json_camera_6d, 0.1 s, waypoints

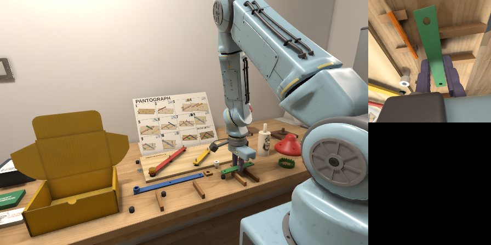R 200 162 692, 5 96 29, 40 25 -88, 21. Base. Camera 403, -5 -96 -29
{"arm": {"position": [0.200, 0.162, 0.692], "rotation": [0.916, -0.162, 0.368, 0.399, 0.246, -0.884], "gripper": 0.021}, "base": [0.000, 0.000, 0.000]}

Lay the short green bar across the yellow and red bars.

{"arm": {"position": [0.150, 0.141, 0.707], "rotation": [0.973, -0.111, 0.201, 0.224, 0.272, -0.936], "gripper": 0.000}, "base": [0.000, 0.000, 0.000]}
